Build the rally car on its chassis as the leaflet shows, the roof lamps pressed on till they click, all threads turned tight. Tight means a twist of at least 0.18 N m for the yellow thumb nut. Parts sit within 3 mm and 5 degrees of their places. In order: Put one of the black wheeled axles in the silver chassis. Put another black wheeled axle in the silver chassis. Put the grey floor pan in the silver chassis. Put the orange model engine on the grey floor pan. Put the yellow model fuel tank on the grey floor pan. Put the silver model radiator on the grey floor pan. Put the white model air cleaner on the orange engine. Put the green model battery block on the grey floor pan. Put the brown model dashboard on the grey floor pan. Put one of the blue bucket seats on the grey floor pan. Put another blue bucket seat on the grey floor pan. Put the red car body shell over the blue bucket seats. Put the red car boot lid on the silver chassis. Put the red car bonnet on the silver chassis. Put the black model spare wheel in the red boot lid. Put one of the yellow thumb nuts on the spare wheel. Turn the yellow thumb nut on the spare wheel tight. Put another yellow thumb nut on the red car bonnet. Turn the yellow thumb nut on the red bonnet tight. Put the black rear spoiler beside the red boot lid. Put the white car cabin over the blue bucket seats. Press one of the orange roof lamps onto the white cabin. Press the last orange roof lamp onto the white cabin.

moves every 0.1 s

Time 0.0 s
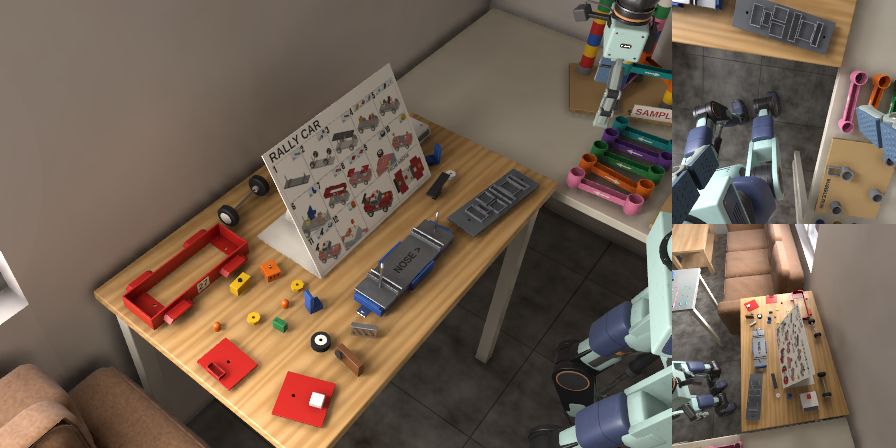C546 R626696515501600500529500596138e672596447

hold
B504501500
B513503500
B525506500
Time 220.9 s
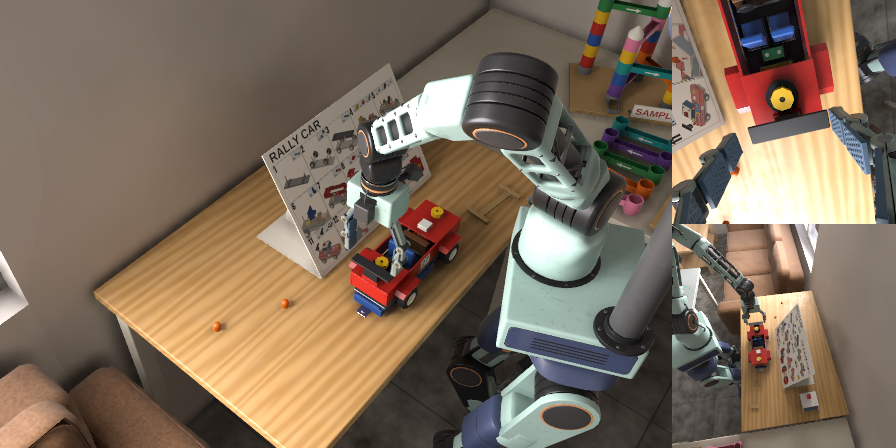C546 R517744466500600500579500439096e545615407

R508478547500484500500e498487532
R510481556500481500486e493490540
R511483560501480500500
R511485559501480500487
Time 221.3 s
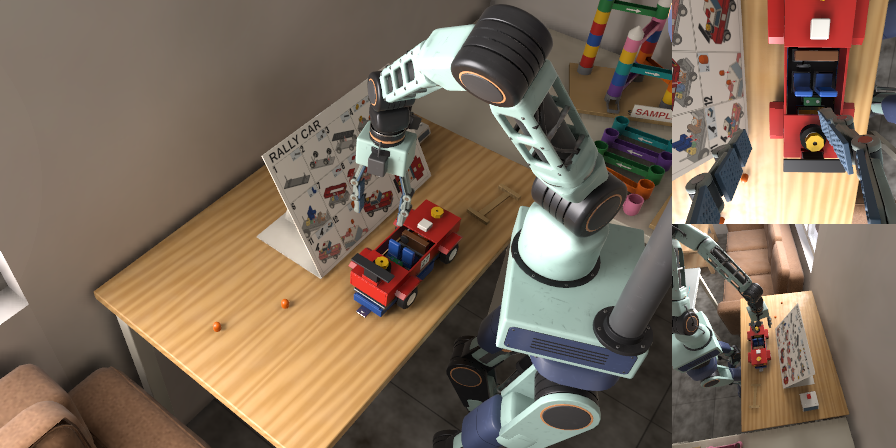C546 R521735488500600500593500462076e544610424

R511485558501480499500
R510485558501480499487
R510485558500480500500
R511485559501480500486e493505540
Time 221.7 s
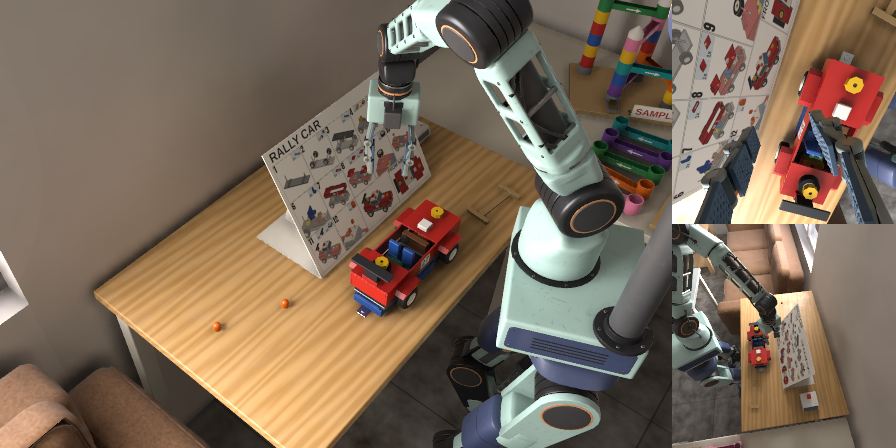C546 R527729513500600500600500492058e542609443

R512485559501480500500e494507538
R511485557501480500488e496508540
R511484559501480500500e498510542
R511485559501480500500e500512542
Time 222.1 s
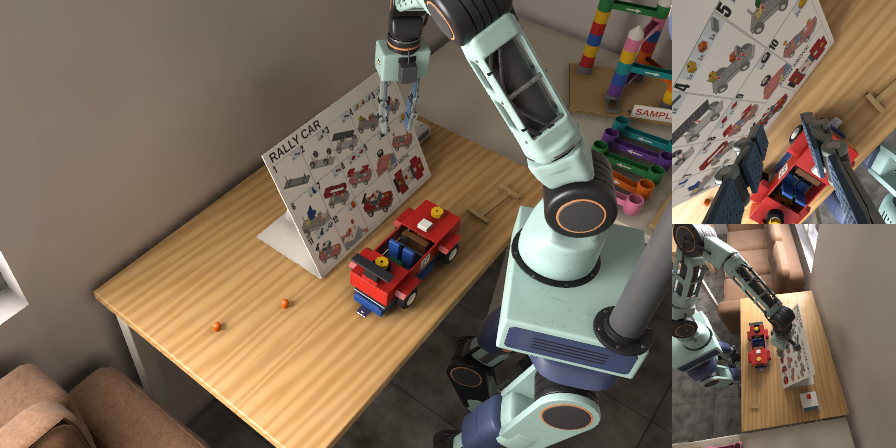C546 R532722539501600500597499523040e540613461

R511485558501481500500e502514543
R511485558501481501500e504516544
R511485559501480501500e506518545
R511485558501480500500
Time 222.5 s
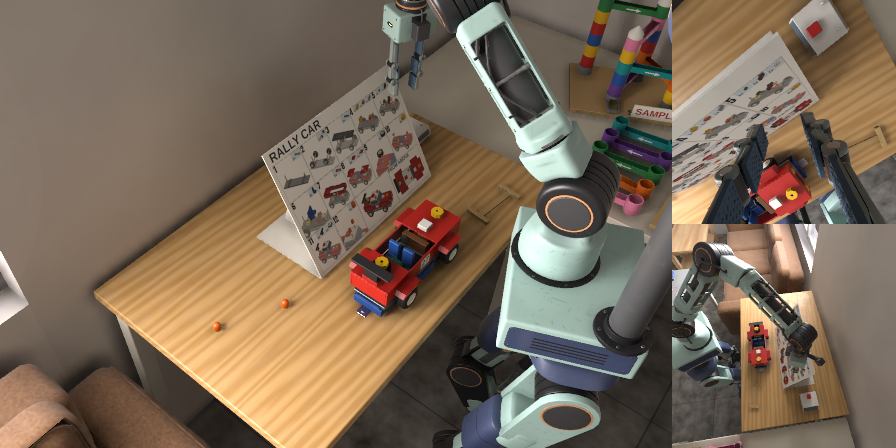C546 R537716561501600500588499547040e542620481

R511485558501480500500
R511489558501480501500
R510497553501482501500
R508508541501486501500
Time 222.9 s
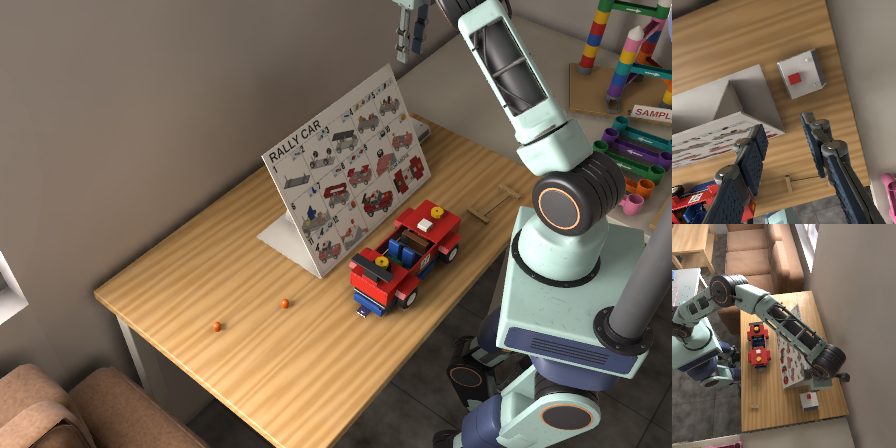C546 R543711589501600499568500574040e549633502

R503523522501493500500
R500533507
R498536501e491509501
R499536500501500501500e491510501
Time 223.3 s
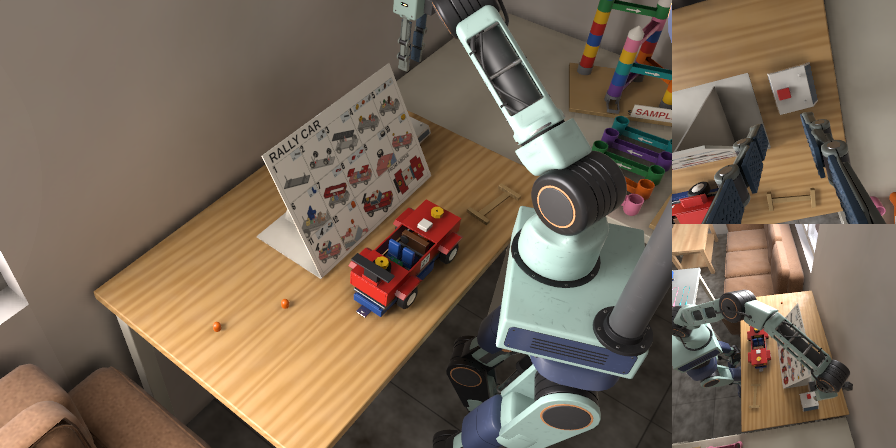C546 R544723595501600499563500578040e550641508

R500536500
R500535500
R499536499
R500536500
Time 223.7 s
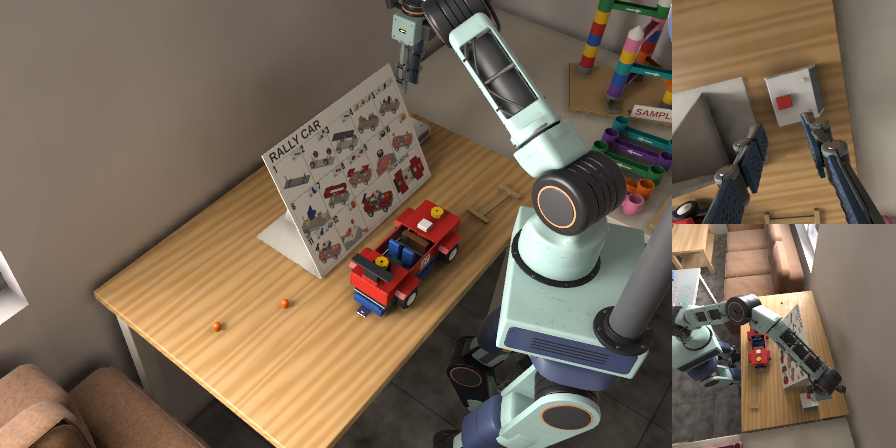C546 R544739594501600500562500578040e547646510

R500537500
R500536500
R500535500
R501530500
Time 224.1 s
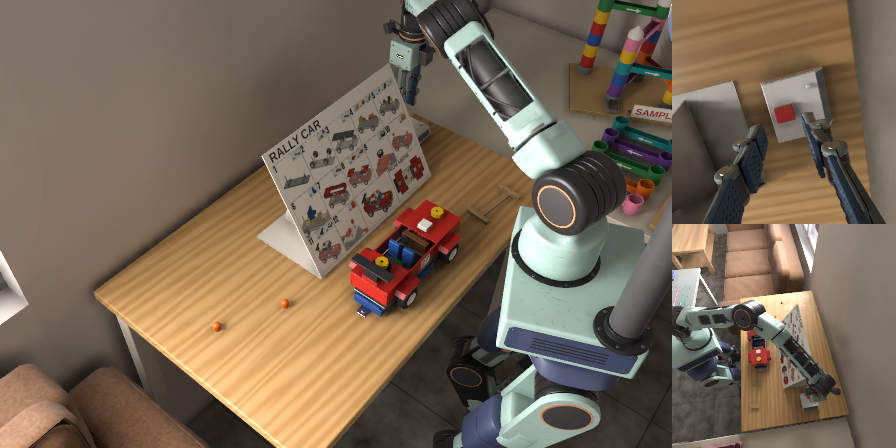C546 R544755594501600500562500578040e546653513

R501522500
R500514500
hold
hold
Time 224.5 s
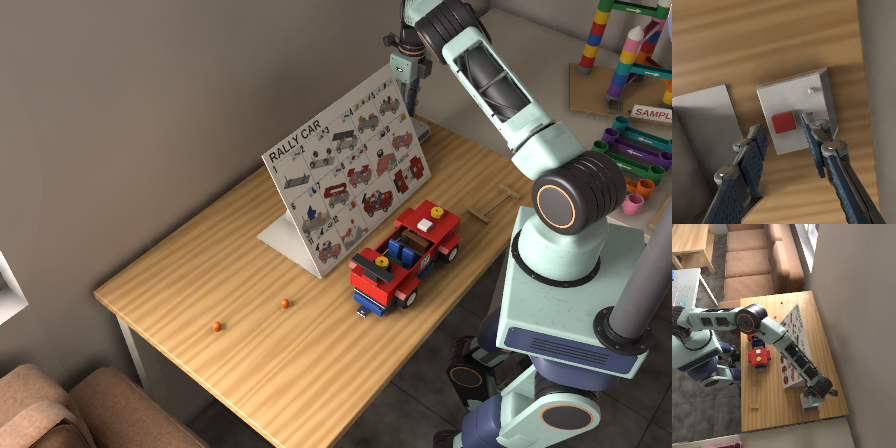C546 R545762594501600500562500578040e546656514

hold
hold
R500508500
R500516500500500499500e496512502
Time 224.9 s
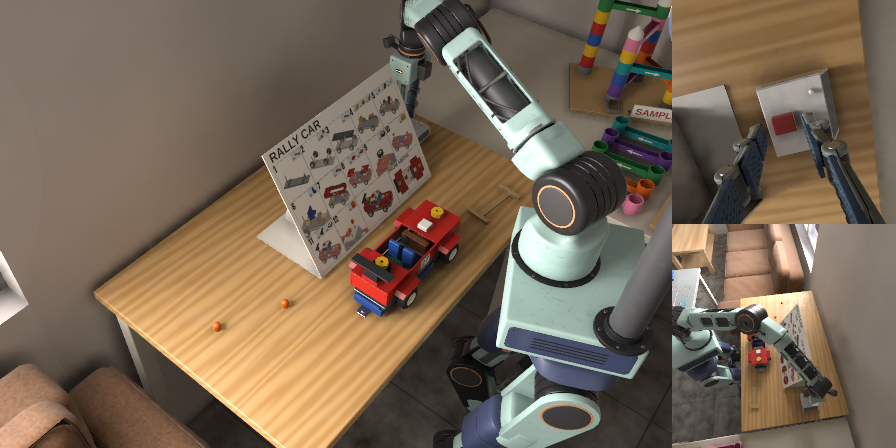C546 R545764594501600500562499578040e546657514

R500517500e496513502
R500512500e498508501
R501506500
R500502500
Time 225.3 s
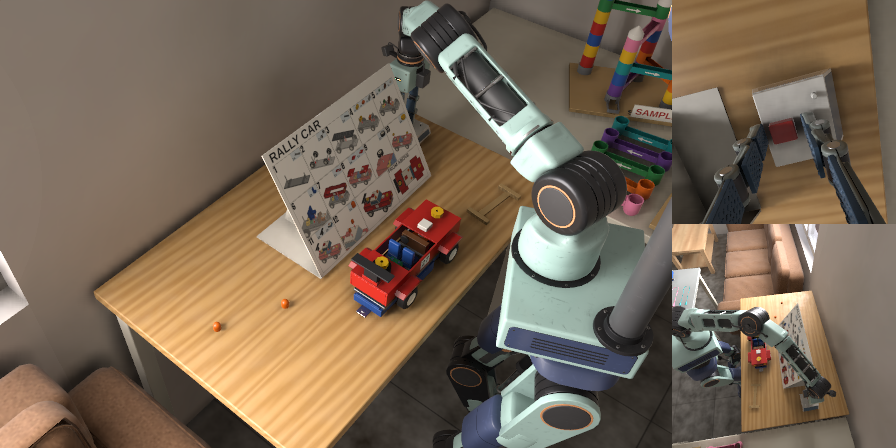C546 R545769594502600500562499578040e545661515

hold
R500500500500500500479
hold
hold
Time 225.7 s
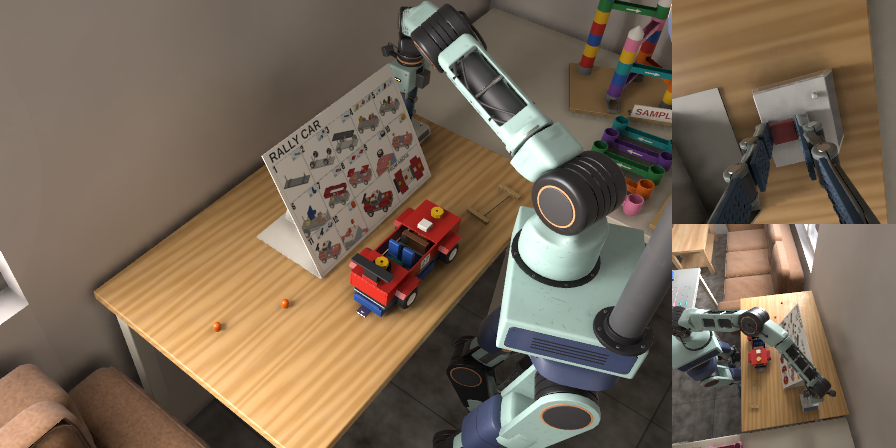C546 R545769594502600500562499578025e545661515

hold
hold
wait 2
R500500500500500500490
hold
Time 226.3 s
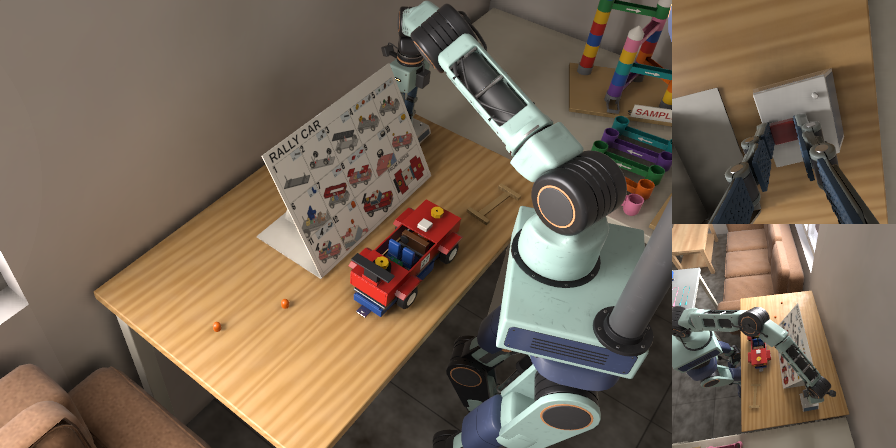C546 R545769594502600500562499578025e545661515

hold
hold
hold
R500491499
R501481499
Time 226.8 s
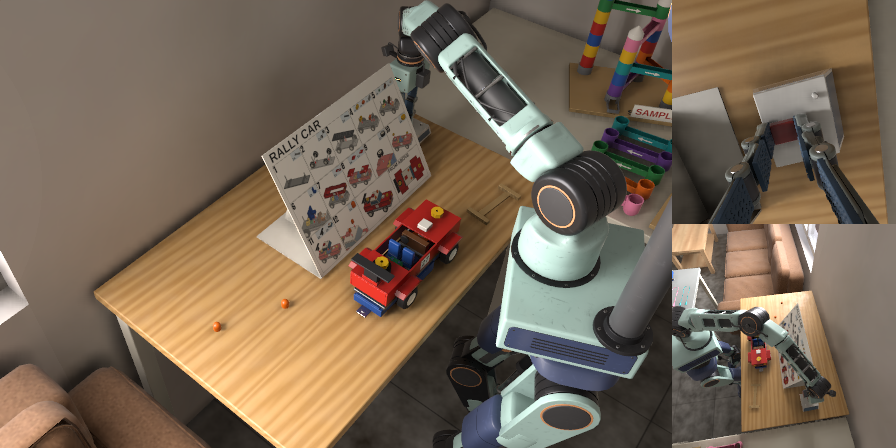C546 R545768594502600500562499578025e545660515

R506470496
R512463491
R518456486
R523455482
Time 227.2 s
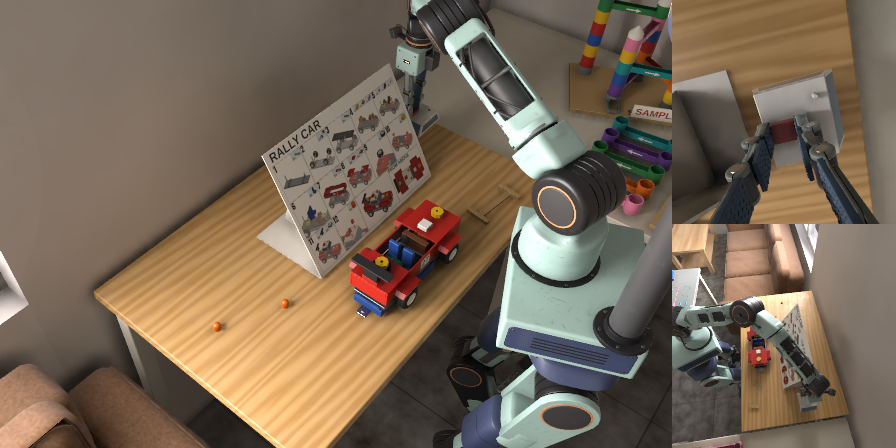C546 R549752591501600501563499578025e546647510

R532465475e506461479
R540479468e507465479
R538490460499501500500
R531494454
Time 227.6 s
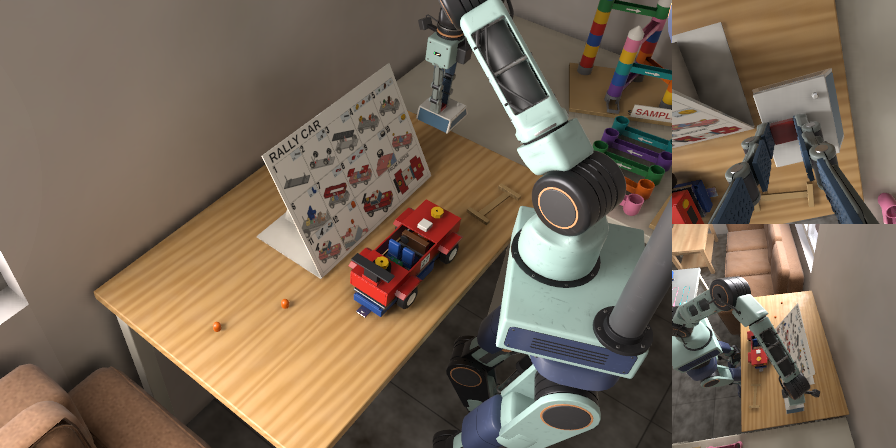C546 R564741577500600501563499578025e550630500

R517495448
R505495444
R495495443e499472460
R488495444e499476459
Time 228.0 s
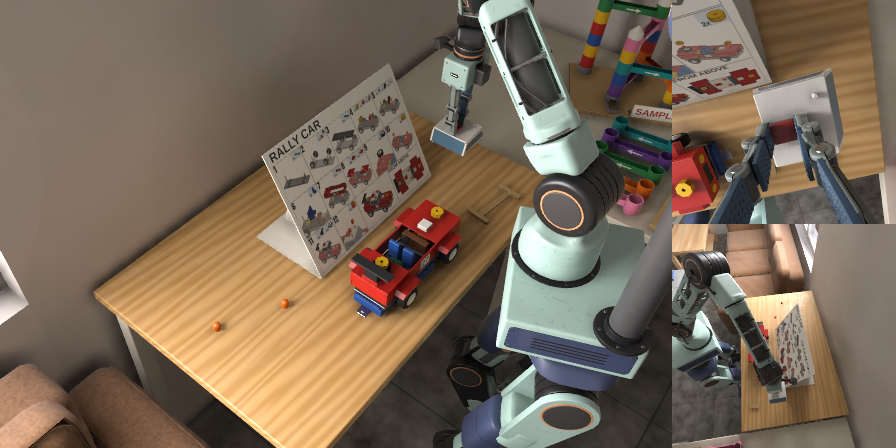C546 R567739553500600501563499577025e552616484

R482495444e501477457
R479495445e504479457
R476495446e507481458
R474496447e509483460
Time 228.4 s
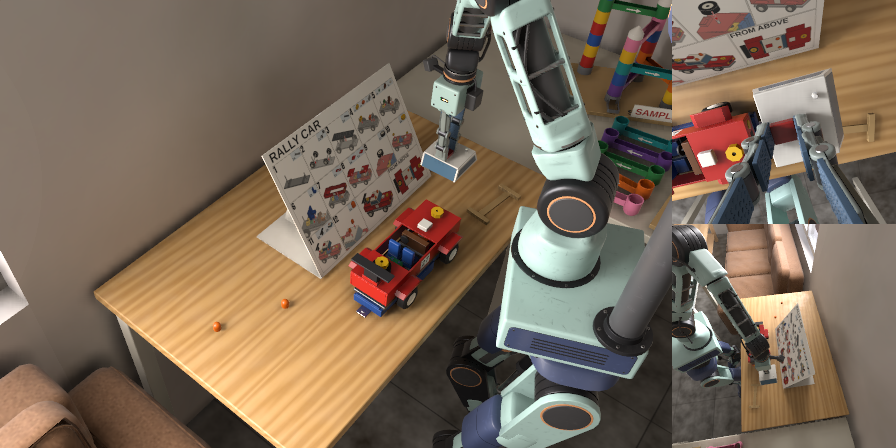C546 R558737529501600501563499577025e554606465

R472497447499501500500
R473498448
R473499448
R473500449
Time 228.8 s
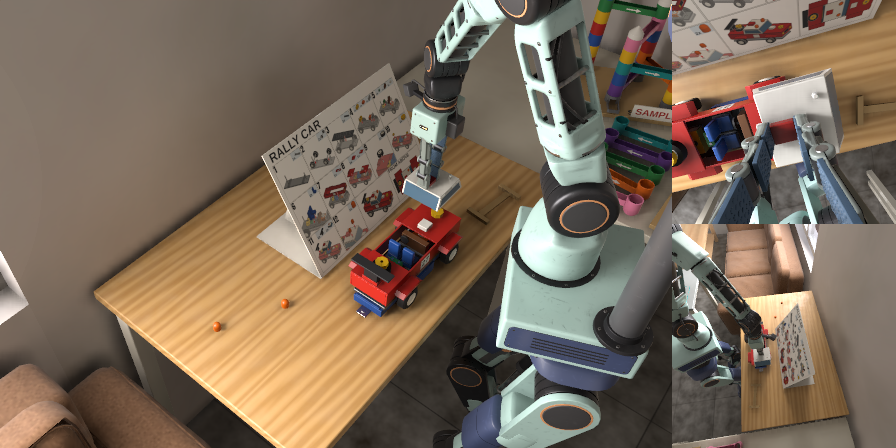C546 R546736506501600501564499577025e560600449

R473502449e511495475
R475504451e506497478
R479509458
R483513468
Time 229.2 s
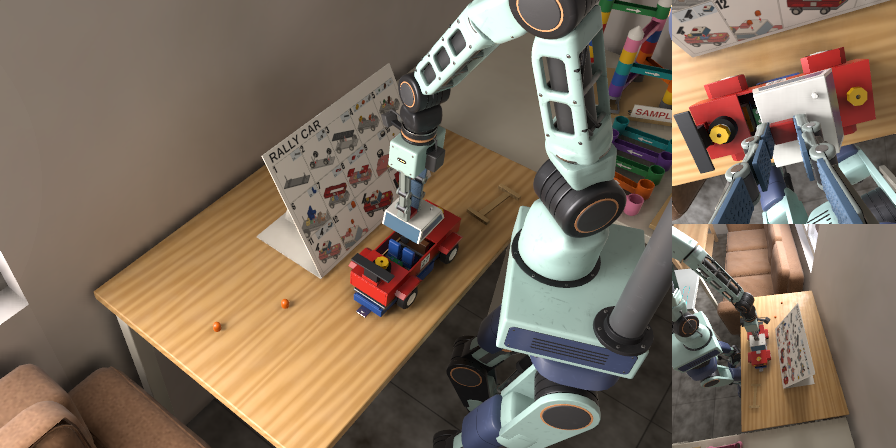C546 R535739486501600501564499577025e562599440

R489513481
R495511491
R499507497
hold
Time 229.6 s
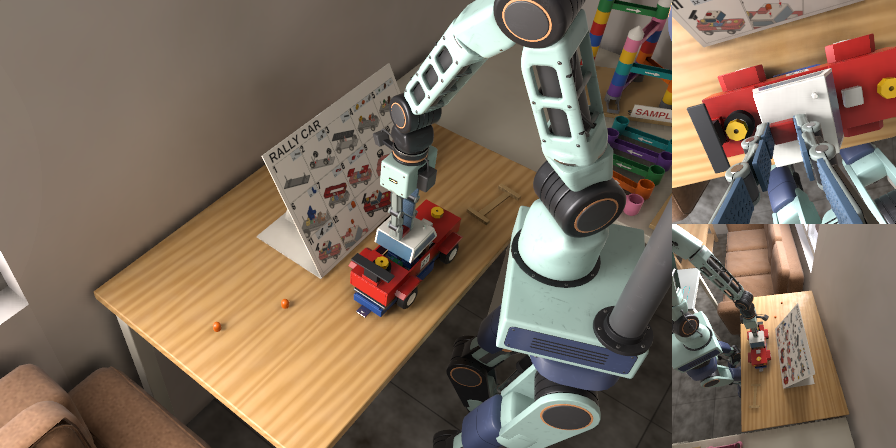C546 R531743480501600500564499577025e557601438

hold
R500500500500501500500
hold
hold
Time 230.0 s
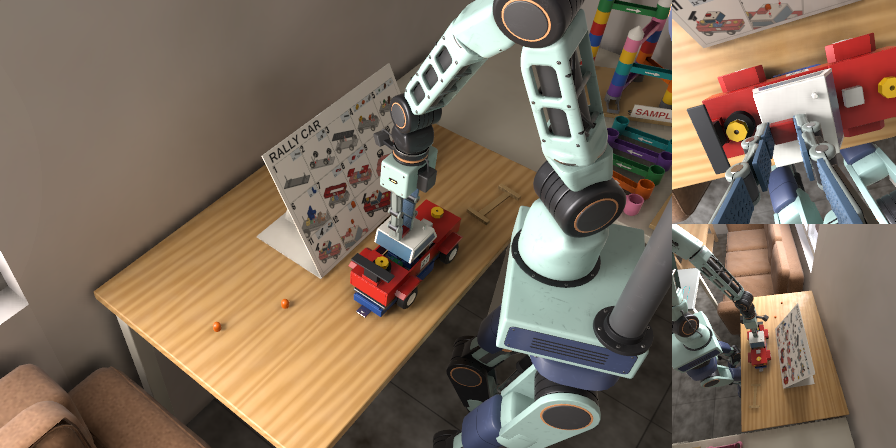C546 R531743480500600500565500576025e557601439

R500507501
R500513501
R500512500
R501509500
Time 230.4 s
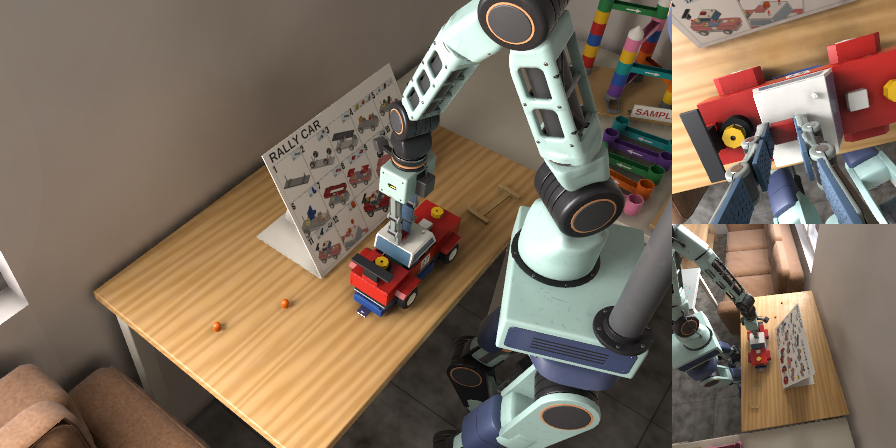C546 R531748481501600500565499576025e553603440

R501507500
R500506500
R499504500
hold
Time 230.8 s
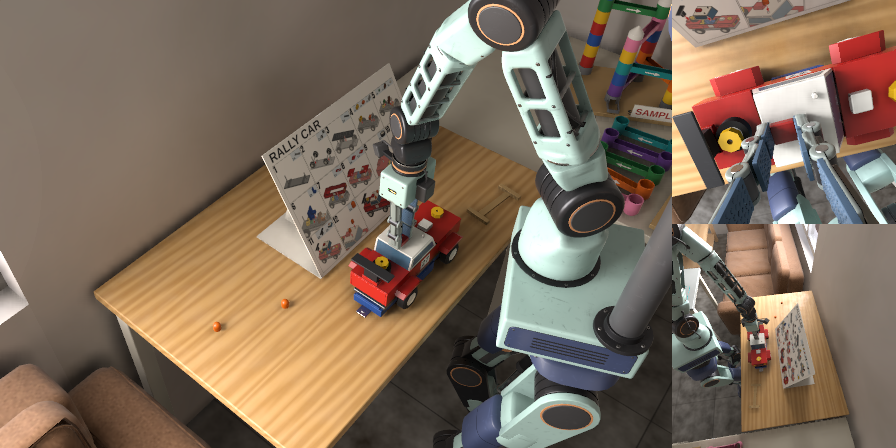C546 R532750481501600500565500576025e551604441

hold
R500501500500500500510
R500501500500500500508
hold
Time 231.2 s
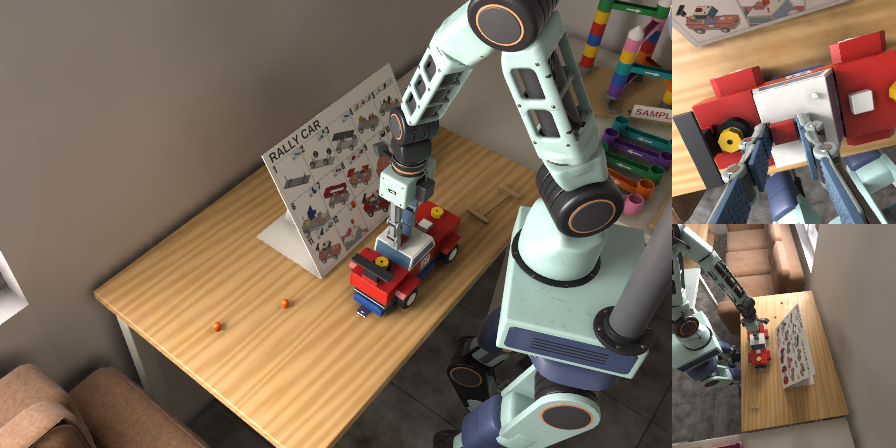C546 R531750480501600500565500576033e550604441

hold
R500499500
R499491500
R496482499
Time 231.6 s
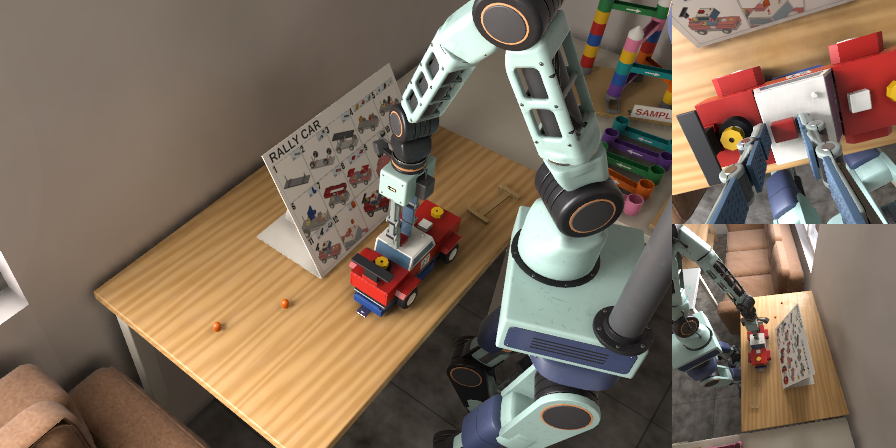C546 R531747481501600500565500576033e552603441

R481480493500501500500
R464485487
R451492482500502499500e483510476
R444499479500502500500
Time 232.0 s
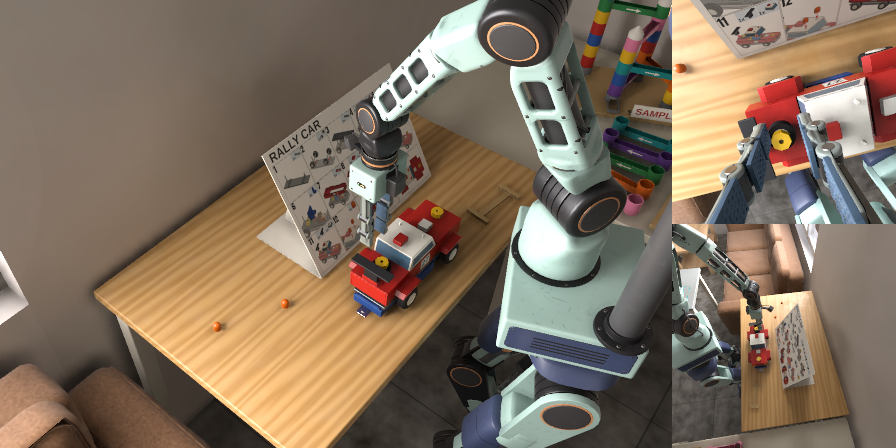C546 R514742475501600500567499575033e552604433

R442505478500502500500
R444509479500502501500
R445515479500502501500
R444519479500502501500
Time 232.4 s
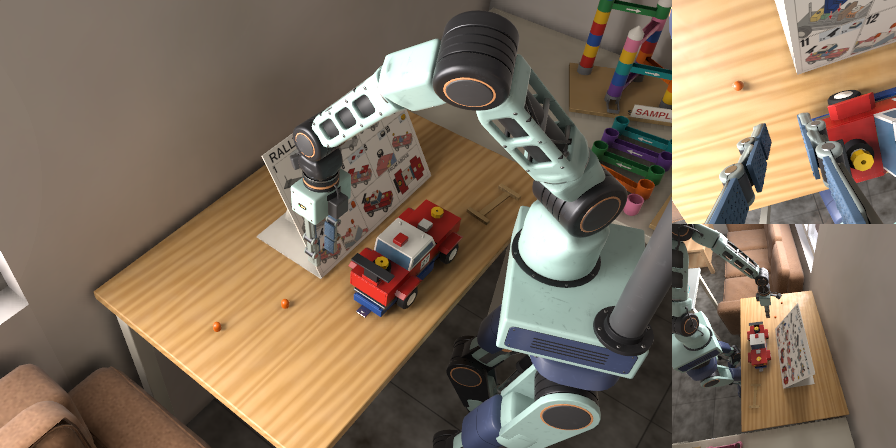C546 R489747466502600501569498573033e537614424

R445521480499502501500e467533487
R445521480499502502500
R446521480500502502500
R445521481500502501500
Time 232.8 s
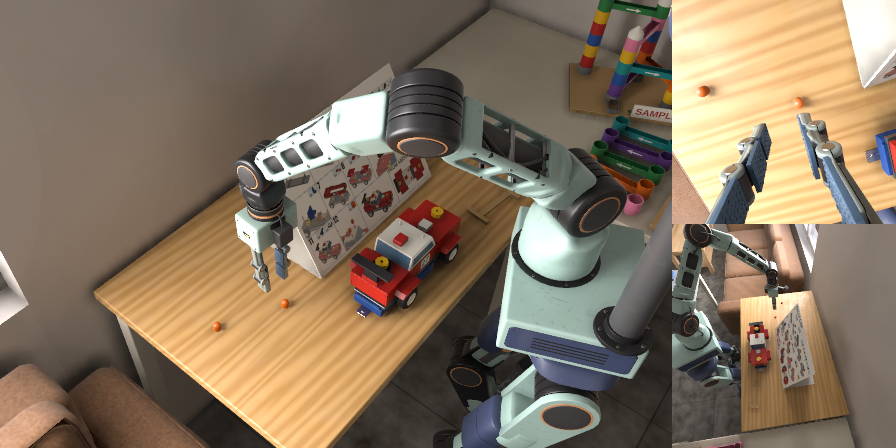C546 R465756458502600501571498571033e523629419

R445523481499502501500
R447523482
R454522484500502502500
R464521488
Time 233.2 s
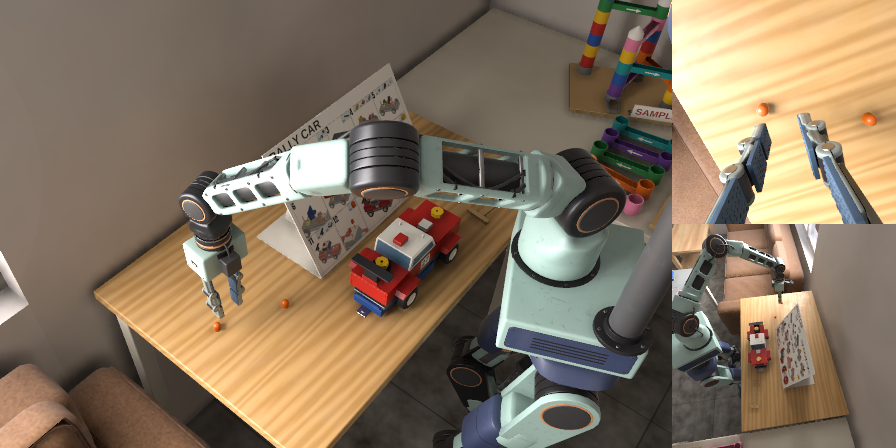C546 R444766450502600502572497569033e512648419

R477517494
R487513498
R494507500
hold
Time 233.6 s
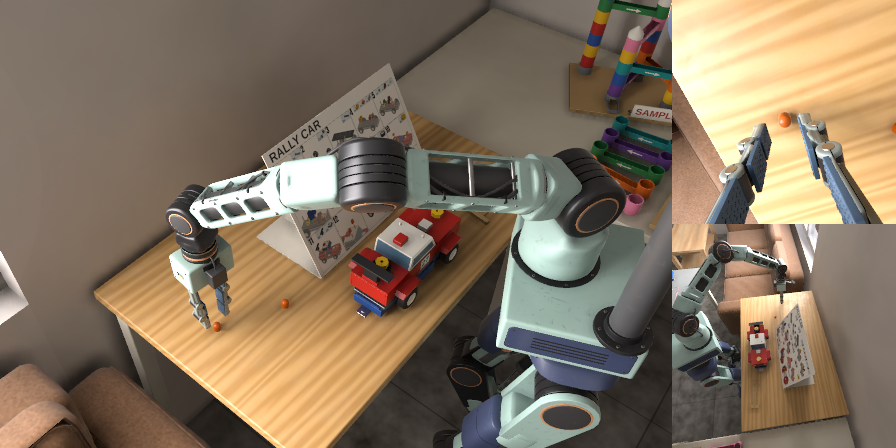C546 R439770449501600501573498569033e509656420

hold
hold
hold
hold
R501506500e499505497
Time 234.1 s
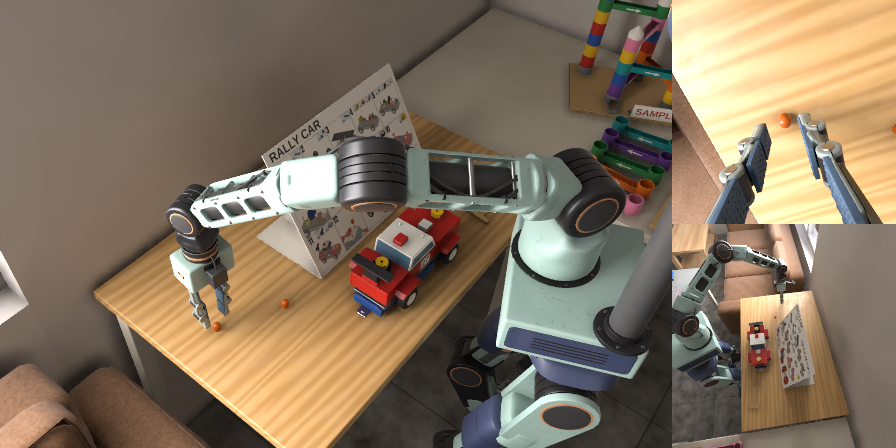C546 R439770449500600501573499569033e509656420

R501512500500501500500
R500516500
R499515500
R500512500
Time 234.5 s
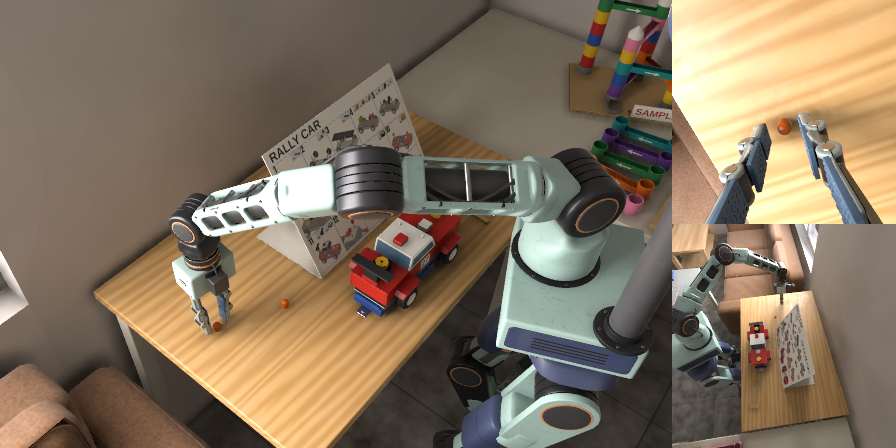C546 R439776449501600501573499568033e507660420

R500508500
hold
R500501500
R500500500500500500467
